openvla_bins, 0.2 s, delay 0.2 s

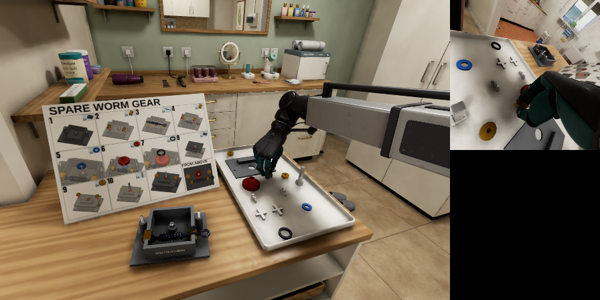R 140 73 722, -3 87 50, -71 33 -62, 11, tips 15 35 122, 23 61 123, 6 59 123, -8 28 65, -17 31 57. Base. Camera 1297, 4 -87 -50

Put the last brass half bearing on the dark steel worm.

129 113 120 128 128 128 0 128 128 128 128 128 128 128 128 128 128 128 128 128 128 128 128 128 128
